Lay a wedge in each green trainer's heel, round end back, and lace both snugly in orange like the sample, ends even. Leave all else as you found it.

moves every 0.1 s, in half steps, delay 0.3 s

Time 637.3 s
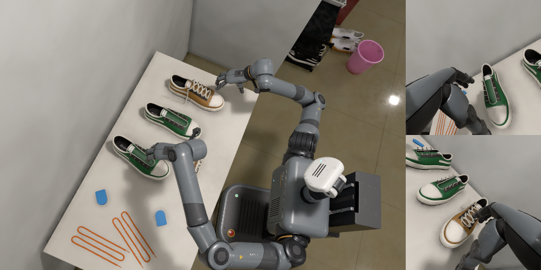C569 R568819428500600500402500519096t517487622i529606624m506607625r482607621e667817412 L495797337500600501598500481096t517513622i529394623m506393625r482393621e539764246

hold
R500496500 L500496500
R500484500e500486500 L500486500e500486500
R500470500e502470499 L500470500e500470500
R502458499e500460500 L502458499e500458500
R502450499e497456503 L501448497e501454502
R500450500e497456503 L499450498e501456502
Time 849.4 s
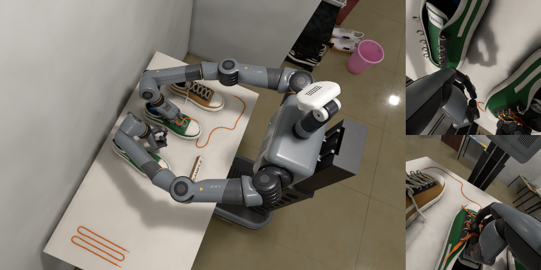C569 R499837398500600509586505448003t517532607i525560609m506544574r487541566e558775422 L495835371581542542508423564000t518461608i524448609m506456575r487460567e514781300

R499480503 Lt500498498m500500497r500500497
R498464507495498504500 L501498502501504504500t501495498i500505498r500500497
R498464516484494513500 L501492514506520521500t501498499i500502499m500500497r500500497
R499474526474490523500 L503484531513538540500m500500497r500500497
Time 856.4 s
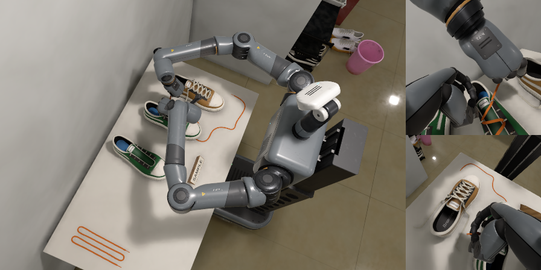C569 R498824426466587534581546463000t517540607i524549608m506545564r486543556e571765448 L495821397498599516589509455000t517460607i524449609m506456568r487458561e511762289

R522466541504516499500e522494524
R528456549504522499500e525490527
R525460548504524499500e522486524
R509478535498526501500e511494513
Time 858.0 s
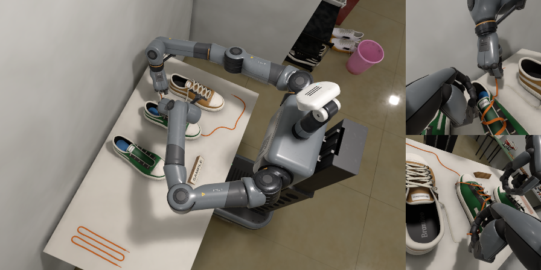C569 R487840431494599511520512403000t516541607i524549608m506545564r486543556e565777437 L495821397498599517589509455000t517460607i524449608m506456568r487458561e511762289

R509560495
R506536498500502500500
R502512499
hold
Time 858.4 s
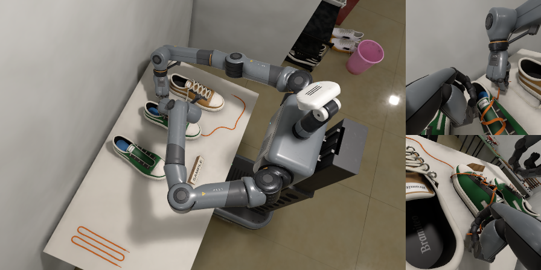C569 R490856430496600506509506401000t516541607i524549608m506545564r486543556e567784434 L495821397498599516589509455000t517460607i524449608m506456568r487458561e511762289

hold
Rt502505498i500495497
Rt501502498i500499498m500499502r500499503
Rt501496500i501506500m500500506r500499505
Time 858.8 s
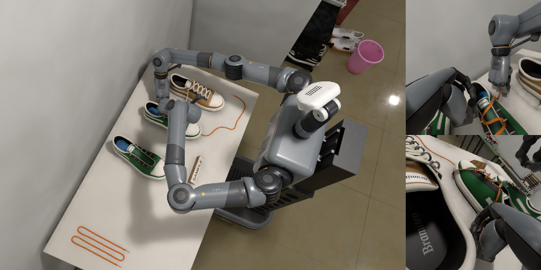C569 R490856430496600506509506401000t516541607i524549608m506545564r486543556e567785434 L496821397498599516589509455000t517460607i524449608m506456568r487458561e511762289

Rt501492501i501510501m500499510r500496507
Rt501491501i501511501r500498507
Rm500500505r500500506
Rt500498500i500503500m500500502r500501504
hold
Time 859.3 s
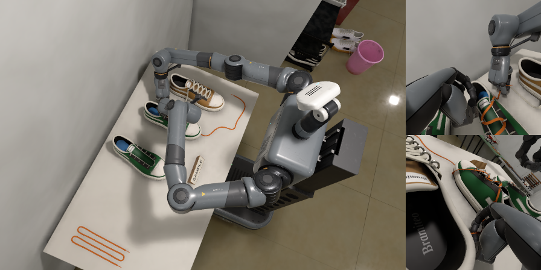C569 R490856430496600506509506401000t517536607i525556608m506544571r487540562e567785434 L495821397498599516589509455000t517460607i524449608m506456568r487458561e511762289

R500494500i500499500
R502468499
R502442499
R502428499
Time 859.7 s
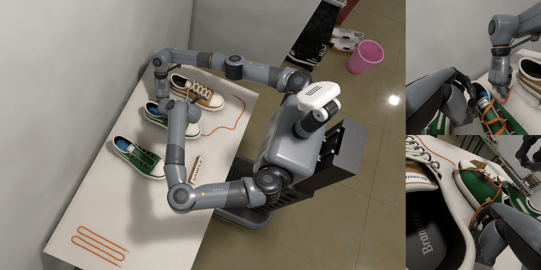C569 R490856430496600506509506401004t518532607i525561609m506544574r487540567e567785434 L495821397498599516589509455000t517460607i524449608m506456568r487458561e511762289

R504426499500496500500
R511434496499488503500
R523442493500476504500
R535452491500464506500
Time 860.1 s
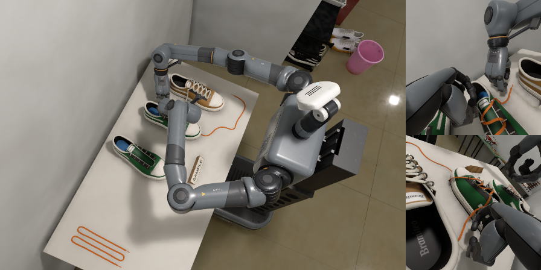C569 R490844430496600506509507401003t518532607i525560609m506544574r487540567e570781442 L496821397498599516589509455000t517460607i524449608m506456568r487458561e511762289

R542458488500454506500
R546460486500450506500
R546460486501448508500
R548462486499448509500
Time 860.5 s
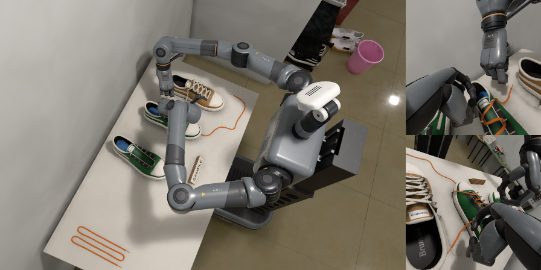C569 R497831427489599505534508406003t518532607i525560609m506544574r487540567e575778449 L495821397498599516589509455000t517460607i524449608m506456568r487458561e511762289

R548462486498448507500
R546462486500448506500
R542464488500452506500e516476519
R527478492500470504500e510480513
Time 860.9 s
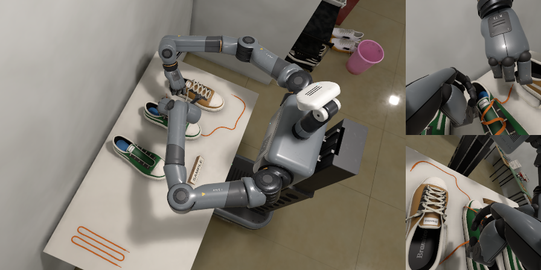C569 R506823425482598500563512423003t518532607i525560609m506544574r487540567e580776455 L495821397498599517589509455000t517460607i524449608m506456568r487458561e511762289

hold
R500500500499498498500
hold
R506500498 L502500499500496496500
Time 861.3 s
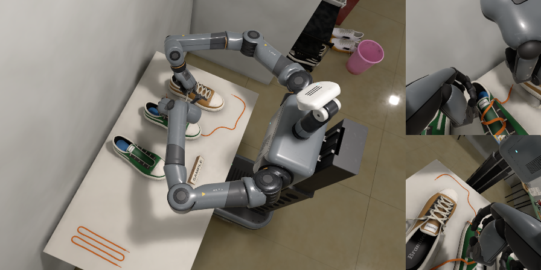C569 R513817422478597495581516443003t518532607i525560609m506544574r487540567e583772458 L496820397498599517589509455000t517460607i524449608m506456568r487458561e511762289

R544496492501500497500e528486523 L505496490501482476500t500502500i500498500m500500502r500501502
R586492488502500493500e556484540 L506494483504468455500t500506500i501493501m500500505r500501504
R605492487501500491500e568490542 L507492478505462447500t500509501i501490501m500500506r500501505
R606498487501500491500 L510494477504460445500t500507500
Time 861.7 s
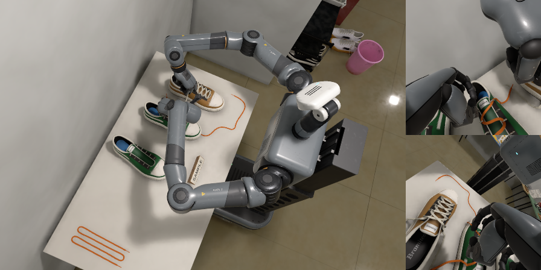C569 R516817421480598495581514444003t518532607i525560609m506544574r487540567e585771459 L496821396505598517592502461000t517460607i524449608m506456569r487459561e511763289

R606502485503500490500 L508494476502458445500r500500502
R606506485503500490500 L508496476499458447500m500500501
R604510486500500489500 L510496477497458448500
R604514486500500489500 L513496478497456448500t501499500i500501499
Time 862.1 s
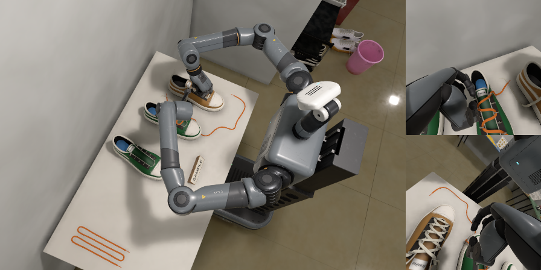C569 R536816419484599497582511444003t518532607i525560609m506544574r487540567e600769468 L499819392533591525594469485004t517468608i525439609m506456574r487460566e512766287

R604520486503500490500 L511496479495456448500
R604522486503500490500 L510498477492458447500
R601526484501500491500 L511496474492458447500
R597530486501500491500 L513498473491458448500
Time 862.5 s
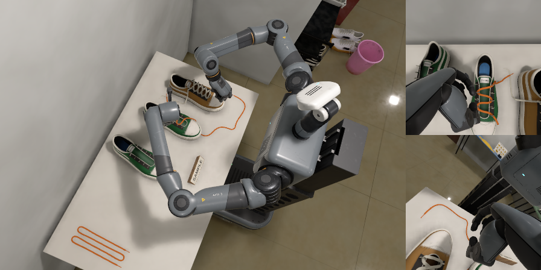C569 R559818416490600498583507444003t518532607i525560609m506544574r487540567e615767472 L502817387556573539575435515004t517468607i525439609m506456575r487460566e513769285

R592538488501500491500 L514496475488460447500
R579544489501500491500 L515496477486460447500
R553556492 L515498477484460448500
R526566496 L516498475483460446500
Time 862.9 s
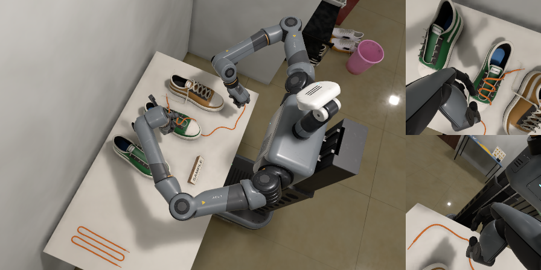C569 R580825413496600500583503445003t518532607i525560609m506544574r487540567e629763473 L504816382566551555535414538003t517468607i525440609m506456575r487460566e514774283

R510574498499500498500 L516496475482462447500
R502572499 L516496475482464447500
R498544501 L517496476481466445500
R500514500 L517494476480466443500
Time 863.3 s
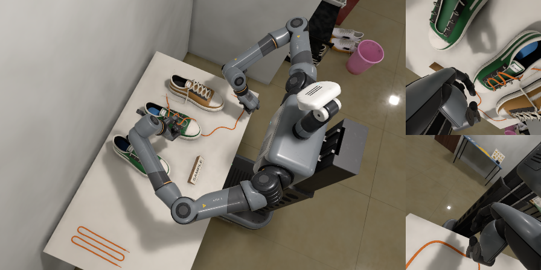C569 R590838411499600500583501445003t518532607i525560609m506544574r487540567e632768472 L508814378564533570486416552003t517468607i525440609m506456575r487460566e516779279

L518494476480468443500
L518494476480470443500
L518494476480472443500
L517494478479474441500
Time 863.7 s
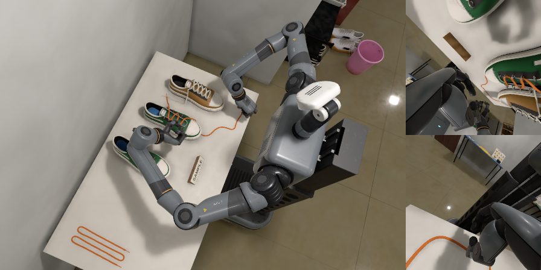C569 R590846411500600500583500445003t518532607i525560609m506544574r487540567e631771472 L511813373554520582441440553003t517468607i525440609m506456575r487460566e520784274

L517494478481474439500
L518492476481476439500
L518492476482478438500
L520492475482480438500
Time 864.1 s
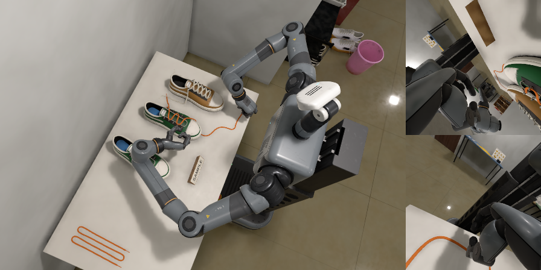C569 R590846411500600500583500445003t518532607i525560609m506544574r487540567e631771472 L514811368542512590412480544003t517468607i525440609m506456575r487460566e526790268

L523492472484480437500e540510453
L523490470488482440500
L514494482493490464500
L504498494498496488500
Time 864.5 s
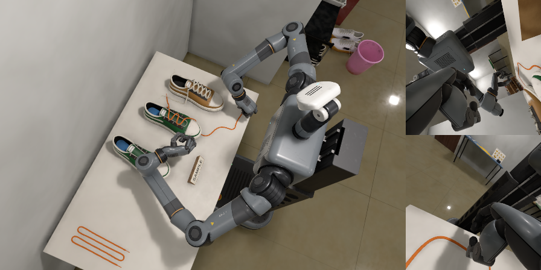C569 R590846411500600500583500445003t518532607i525560609m506544574r487540567e631771472 L518809363531509595408529528003t517468607i525440609m506456575r487460566e534793259

hold
hold
hold
hold
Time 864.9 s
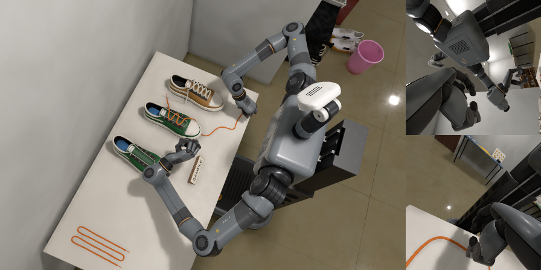C569 R590846411500600500583500445003t518532607i525560609m506544574r487540567e631771472 L520808360526507596416550519003t517468607i525440609m506456575r487460566e537793254

R501530502
R498558507
R498560505
R501546502
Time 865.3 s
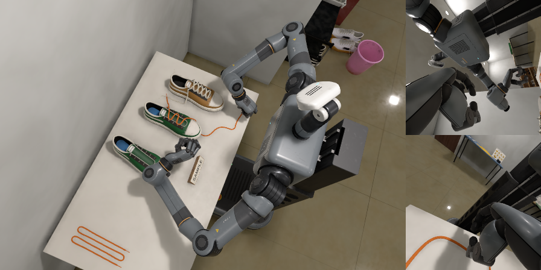C569 R590846411500600500583500445003t518532607i525560609m506544574r487540567e631772472 L520808360526507596415550519003t517468607i525440609m506456575r487460566e537794255

R502524499
hold
R500500500
R500500500
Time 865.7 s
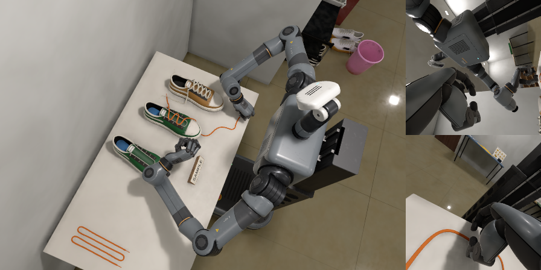C569 R590858412500600500583500445003t518532607i525560609m506544574r487540567e630778471 L520808360526507596415550519003t517468607i525440609m506456575r487460566e537794255

hold
R500504500
R500508500
R500512500
R500512500
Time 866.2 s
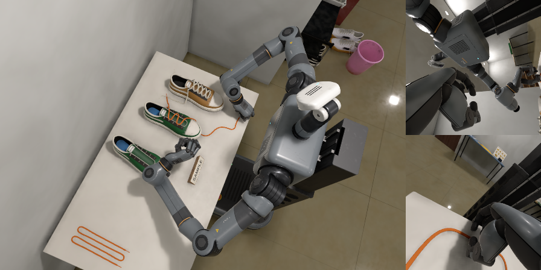C569 R590859412500600500583500445003t518532607i525560609m506544574r487540567e630778471 L520808360526507596415550519003t517468607i525440609m506456575r487460566e537794255

R500512500
R500510500
R500498500
Rt499500501i500500501
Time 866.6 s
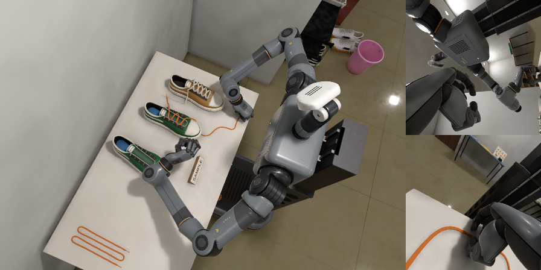C569 R590861412500600500583500444003t518532607i525560608m506544574r487540567e630779470 L520808360526507596415550519003t517468607i525440609m506456575r487460566e537793255

R500500500
hold
hold
hold
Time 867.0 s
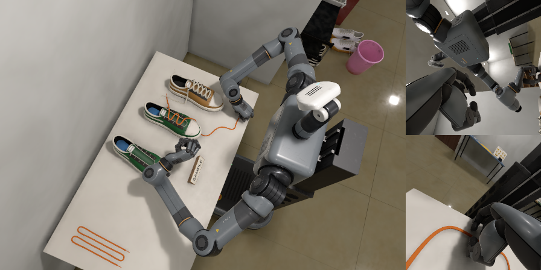C569 R590861412500600500583500445003t517532607i525560609m506544574r487540567e629779470 L520808360526507596415550519003t517468607i525440609m506456575r487460566e537794255

Rt500505500i499495500
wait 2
Rt500503500i499495500
Rt500503500i499495500
hold
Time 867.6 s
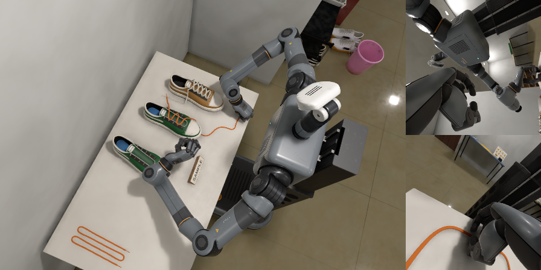C569 R590861412500600500583500445000t517537607i525555609m506544574r487540567e630779470 L520808360526507596415550519003t517468607i525440609m506456575r487460566e537794255

Rt500503500i499495499
Rt500504500
hold
Rt501501499i500498498
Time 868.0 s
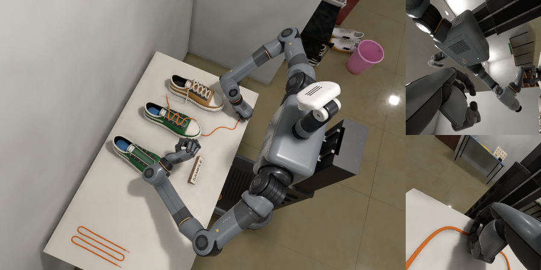C569 R590861412500600500583500445000t517539607i524551609m506544574r487540567e630779470 L520808360526507596415550519003t517468607i525440609m506456575r487460566e537794255

Rt501504498i500495497m500500498r500500498
Rt501506496i499493495m500500497r500500497
hold
Rm500500497r500500497
Rm500500497r500500497
Rm500500497r500500497
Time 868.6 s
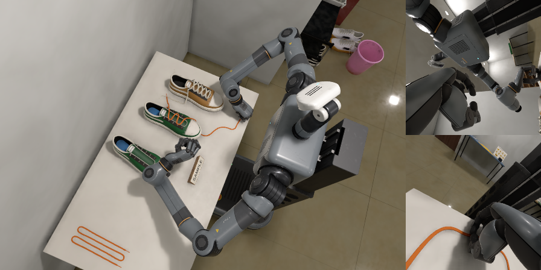C569 R590861412500600500583500445000t517539608i524551609m506544572r487540564e630779470 L520808360526507596415550519003t517468607i525440609m506456575r487460566e537794255

Rm500500497r500500497
R501494502m500500497r500500497
R497478503m500500497
R495458504m500500497r500501497
R496438501m500500497
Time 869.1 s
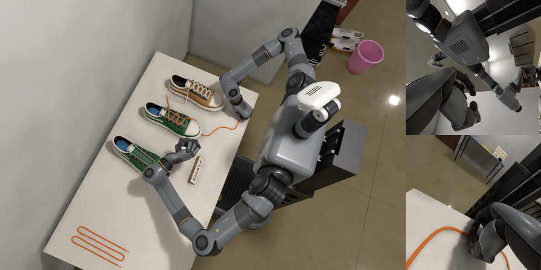C569 R590861412500600500583500445000t517539608i524550609m506544568r487540560e630779470 L520808360526507596415550519003t517468607i525440609m506456575r487460566e537794255

R500442500m500501498
R500470500r500501499
Rr500502499
hold
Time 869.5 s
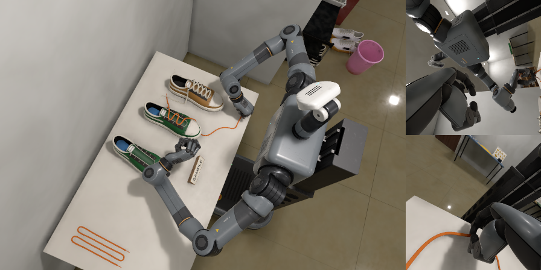C569 R589850413499600500583501445000t517539608i524550609m506544564r487541557e631772472 L520808360526507596415550519003t517468607i525440609m506456575r487460566e537794255

R500500500
hold
R497482499498498501500
R491448504497494503500
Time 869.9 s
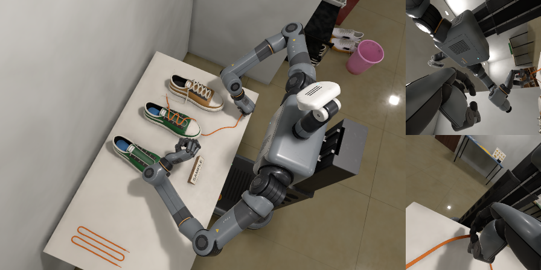C569 R589848413500600500583500444000t517539608i524550609m506545564r486543556e631772472 L520808360526507596415550519003t517468607i525440609m506456575r487460566e537794255

R479424508495484508500
R466422511492474512500
R456424513489466517500
R449426513488462520500
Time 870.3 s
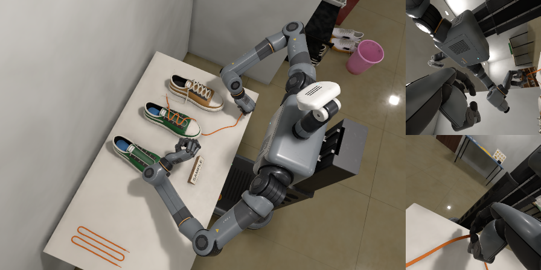C569 R587839413496600498586502449000t517539608i524550609m506545564r486543556e631767472 L520808360526507596415550519003t517468607i525440609m506456575r487460566e537794255

R447426512486458520500 L510500513
R446428510485454523500 L530502540
R446430506485452523500 L545504562
R447432501484448525500 L551504570
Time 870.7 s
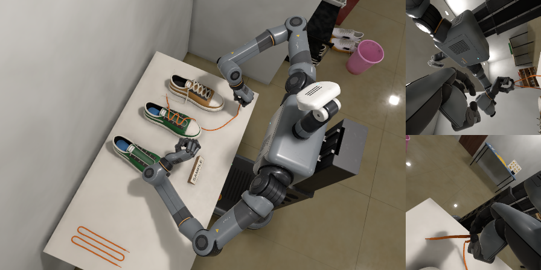C569 R576822416485598486596512475000t517539608i524550609m506545564r486543556e628762473 L521808361526507596415550519003t517468607i525440609m506456575r487460566e537794255

R447436495482446526500 L551506570
R448442488483446528500 L552504568
R452450482483446528500 L542504554
R457460478483446528500e471498496 L521502526
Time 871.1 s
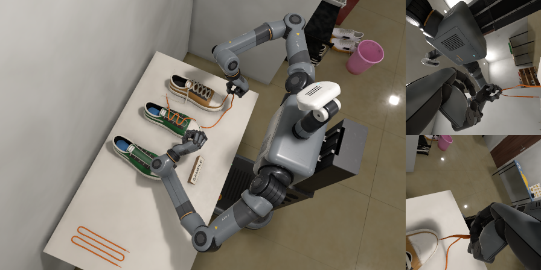C569 R566808416476592470596527506000t517539608i524550609m506545564r486543556e623760473 L530809373526507596416550520003t517468607i525440609m506456575r487460566e537800261

R459468471483446528500e476484499 L505500507
R461474466483444528500e476484499
R465482460483444528500
R469490454480446527500
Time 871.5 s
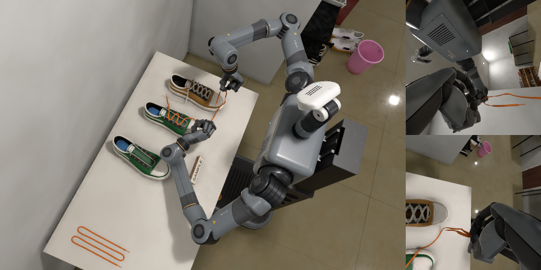C569 R555798411475582448579548538000t517539607i524551609m506545564r486543556e617759473 L537810382526507596415550519003t517468607i525440609m506456575r487460566e536803265

R473496448480446527500
R476504443481444529500
R480506450485456523500
R492504473492478512500
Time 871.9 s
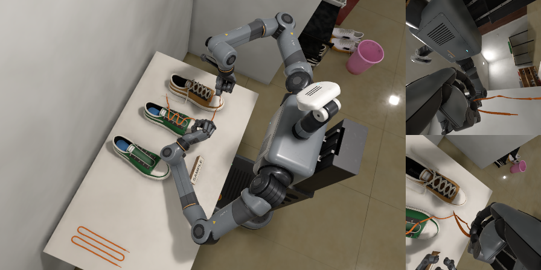C569 R548794401485569430547568557000t517539607i524551609m506545564r486543556e610761471 L537810382526507596415550519003t517468607i525440609m506456575r487460566e536803265

hold
hold
hold
hold
